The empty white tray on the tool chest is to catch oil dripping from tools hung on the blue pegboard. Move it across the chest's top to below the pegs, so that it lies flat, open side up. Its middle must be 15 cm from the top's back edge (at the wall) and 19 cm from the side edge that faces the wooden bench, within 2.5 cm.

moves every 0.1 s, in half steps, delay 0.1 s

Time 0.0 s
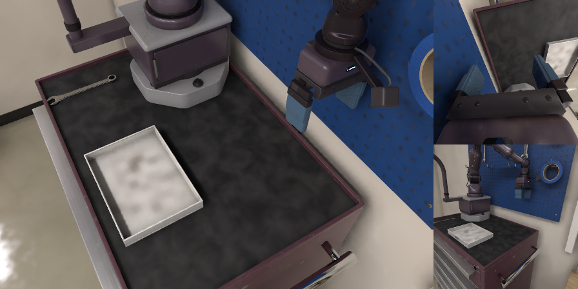C552 R535605354498599489415492447094e474525388

hold
R500500500500502500500
R496504502502506500500
R490510505508514499500
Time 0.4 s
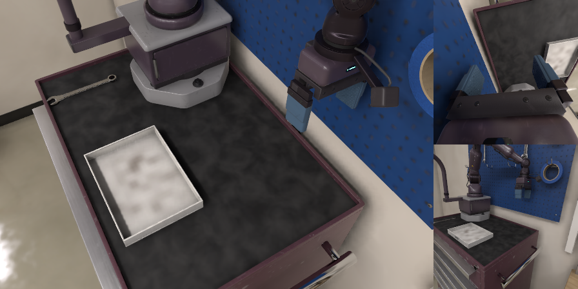C552 R535606354497599489415492448094e475525388

R483518511512526499500
R477522514516536499500
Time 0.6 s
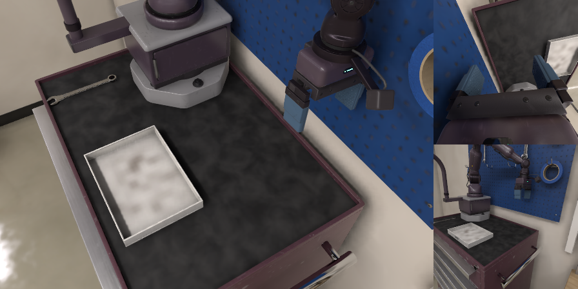C552 R534607355497600493411495454094e474525387

R472528518522546500500e496504496
R468532521526556500500e496504496
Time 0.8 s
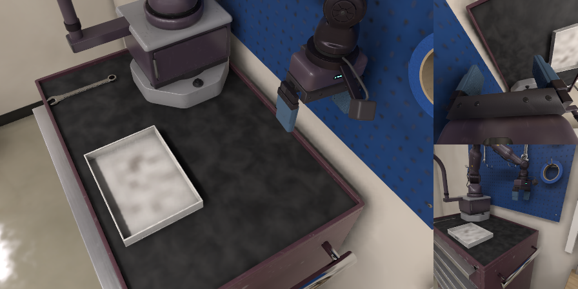C552 R531609357497600500406497467094e473526387

R468532525530566503500e493506493
R463532529534576505500e489508491
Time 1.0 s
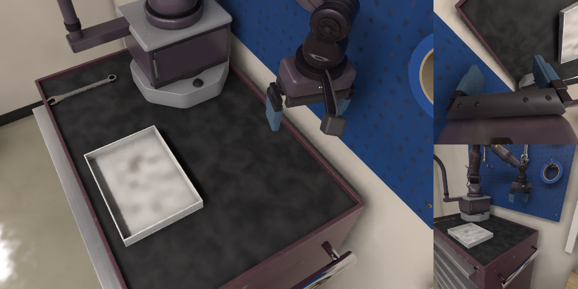C552 R527613359498599511401499489094e472526386

R463532531536586507500e487508491
R465532529539594509500e487508491
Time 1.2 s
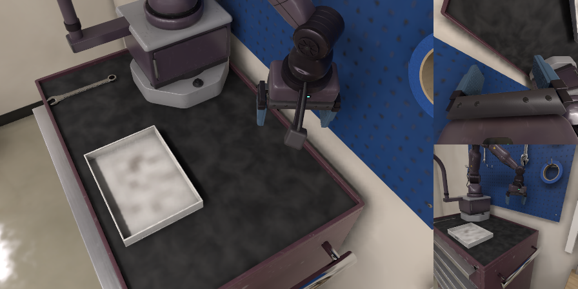C552 R523617362501597524402496519094e471527385

R470530527543602514500e485510491
R472526526547608518500e483510490
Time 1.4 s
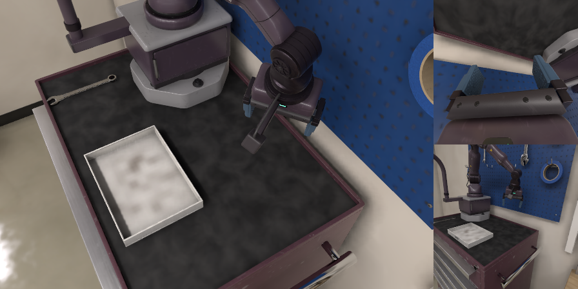C552 R520620365509593537415487552094e470528384

R474522520550614520500e481510490
R477520510554618523500e481512490
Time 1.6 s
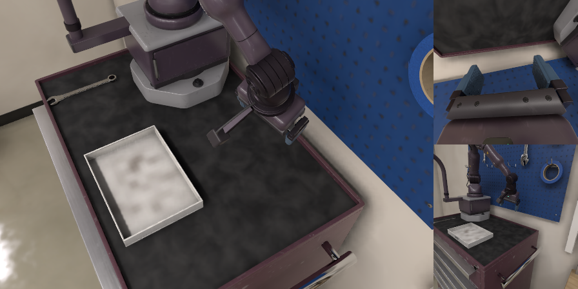C552 R517623368520586547444470578094e468529383

R478518500558620525500e481512492
R477518492562622527500e479512492
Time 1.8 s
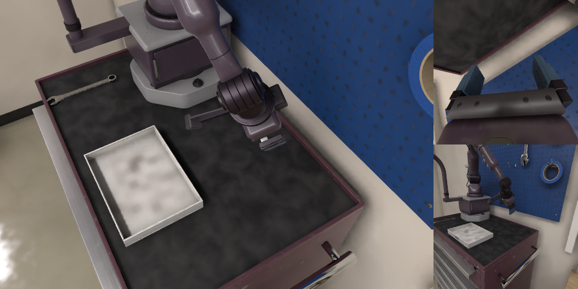C552 R514625369535578552485450585094e466531382

R474518480564624528500e476512494
R469518467566626526500e478510494
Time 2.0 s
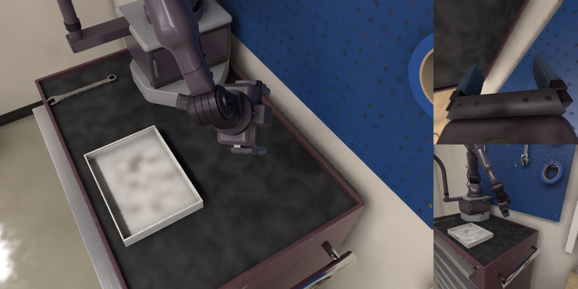C552 R512627367551571549528432568094e463532381

R459520458568626522500e478512494
R450524451571624518500e478512494
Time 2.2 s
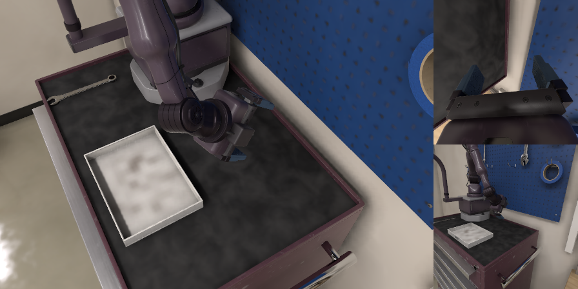C552 R508629363566565538559424528094e461533381

R438526446569622514500e476512494
R428526446567620510500e478510496
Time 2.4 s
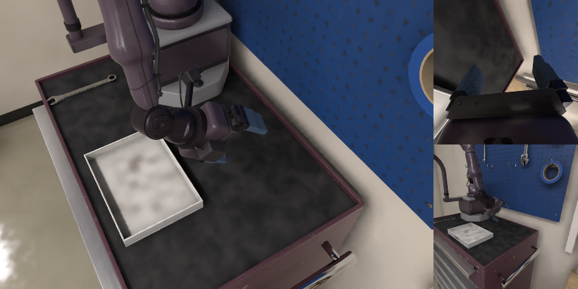C552 R502632358576561522565427478094e458535380

R418528447564616504500e478510498
R408528450558612501500e478510498
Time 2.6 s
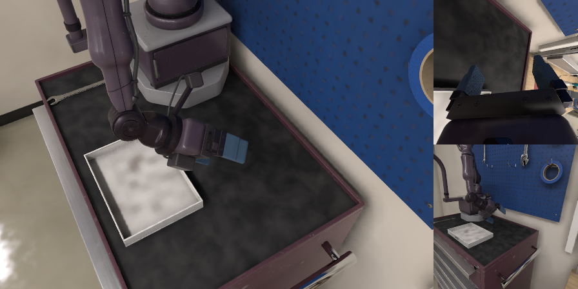C552 R494634352579561502548440436094e456536379

R399528457552606497500e482508498
R396526467547602494500e484508499
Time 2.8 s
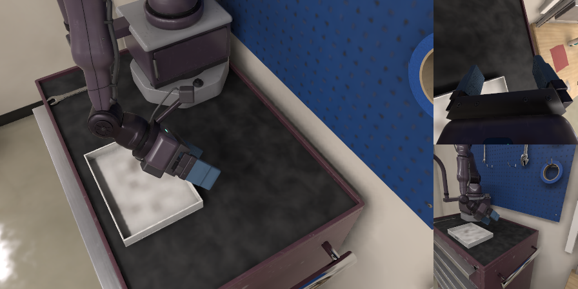C552 R484638347576562483516457411094e454537379

R396522475541596492500e484506501
R399520481533588491500e484506501
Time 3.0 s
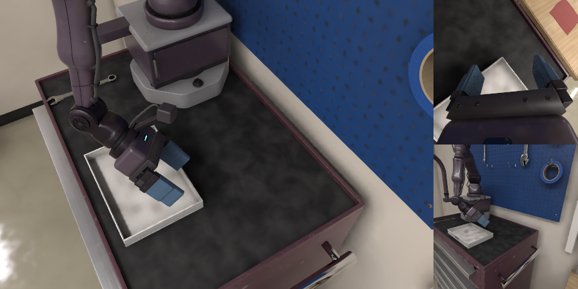C552 R472640344568565466480473406094e452538379

R405516488527578490500e486506501
R412514496523568492500e488504501
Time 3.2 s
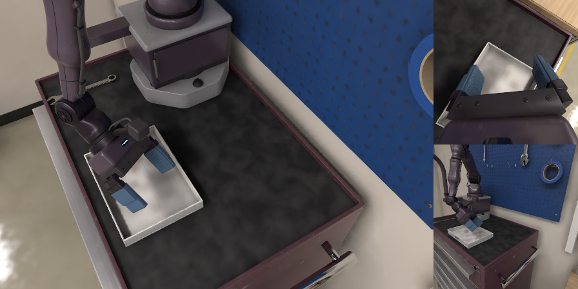C552 R462642342558567454450485415094e450538379

R424510501517560491500e492504501
R436508502513550493500e494504499
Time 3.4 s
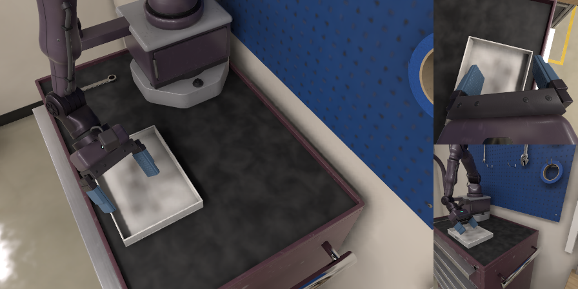C552 R452644341548569446430493429094e449539379

R449506504508538495500e494502501
R464504503506526497500e496502502
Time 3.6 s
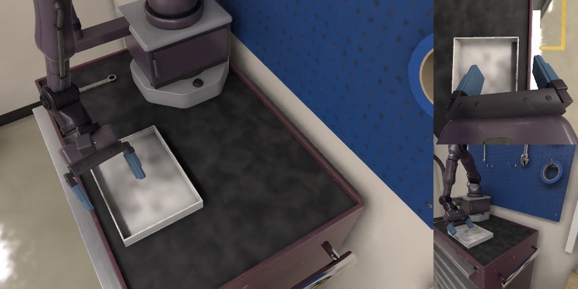C552 R446644342540570441419498442094e449539379

R480502502504516498500
R492500501
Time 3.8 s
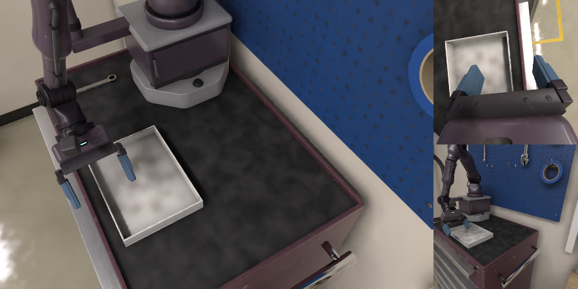C552 R442645342536571440414500449094e448539380

hold
hold
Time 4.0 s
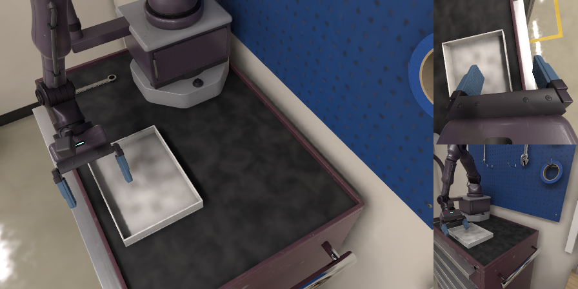C552 R442645342535571439413500451094e448539380

R500522498500498500460
R500542498500498500460
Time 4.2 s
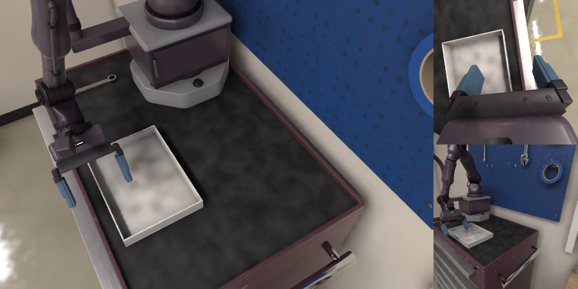C552 R442645342535571439413500450094e448540379

R500540498498500500460
R500526498498500500460
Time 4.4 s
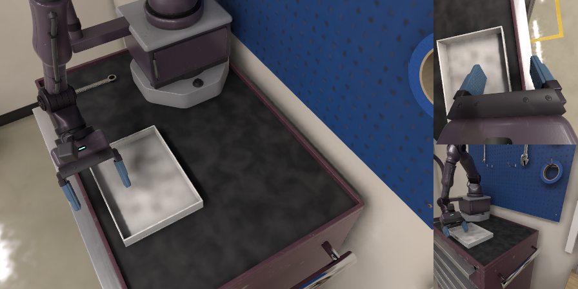C552 R442650342535571440414500450062e446545377

R500512498500500500478
hold
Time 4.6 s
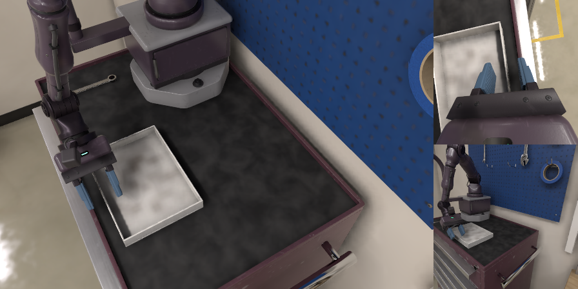C552 R442653342535571439413500450032e446546376

hold
R502500502500500500468
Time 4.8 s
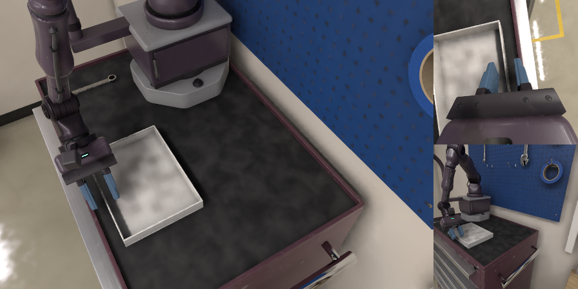C552 R442653342535571439413500450032e446546376

hold
R500500500
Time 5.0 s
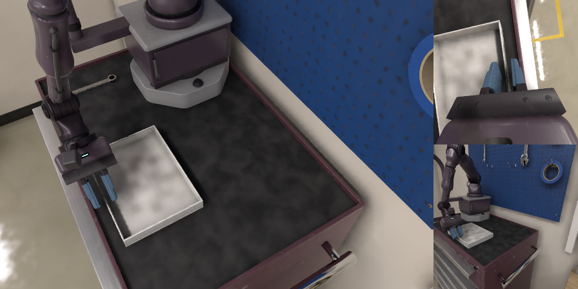C552 R442653342535571439413500450002e446546376

hold
hold
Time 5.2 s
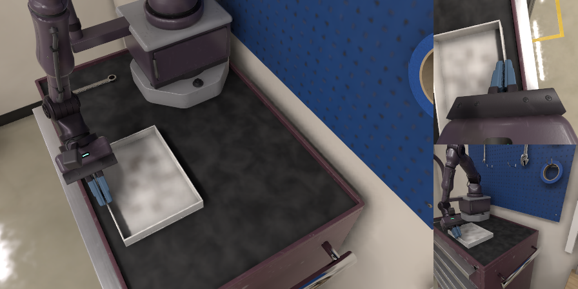C552 R442653342535571439413500450003e446546376

R500492500
R500484500
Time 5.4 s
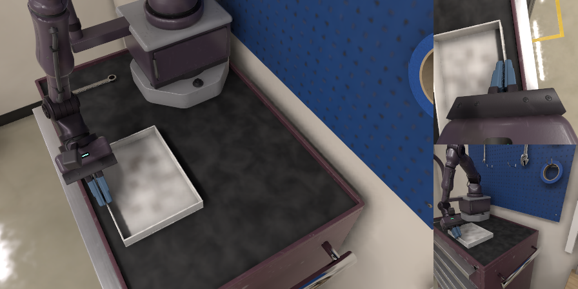C552 R442652342535571439413500450003e446546376

R500476500
R500476500
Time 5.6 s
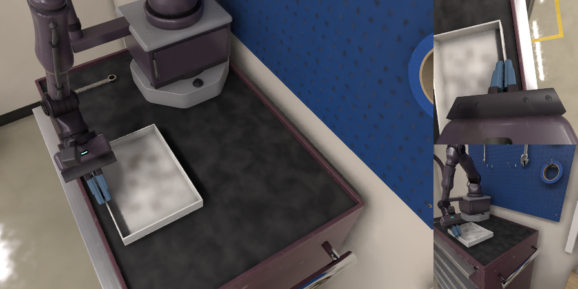C552 R442650342535571439413500450003e447544377

R500484500
R500494500
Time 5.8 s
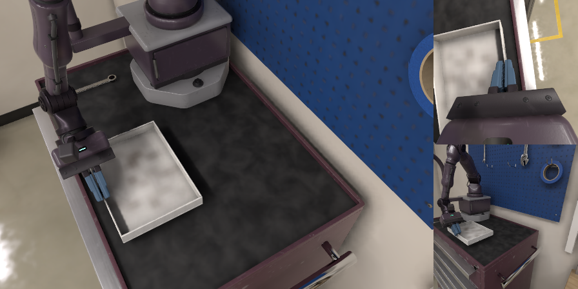C552 R442648342535571439413500450003e447542378

hold
hold
R526498504
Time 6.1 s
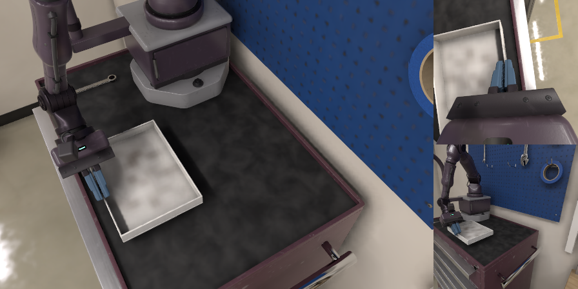C552 R442648342535571439413500450003e447542378

R555496509
R577496511
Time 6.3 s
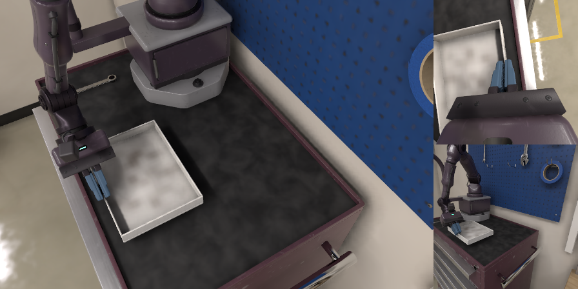C552 R446648342535571439413500450003e450540378

R585496511
R591498514
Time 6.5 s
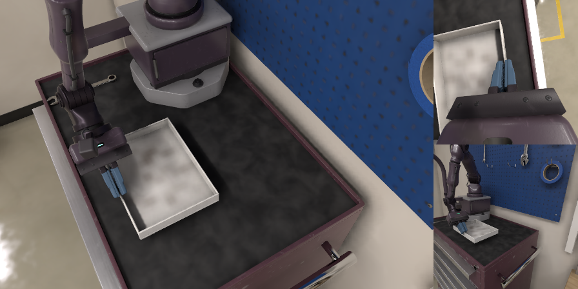C552 R454647344535571439413500450003e455539378

R591502514
R591504514500498498500
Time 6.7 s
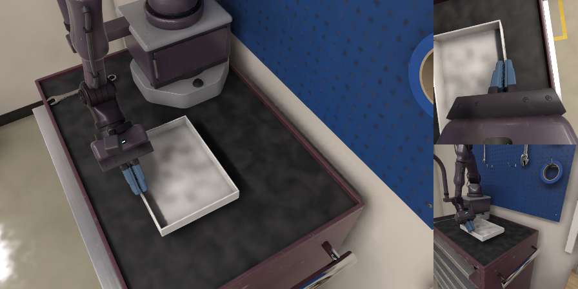C552 R464647345535571439413500450003e460538377

R591504514
R591508514
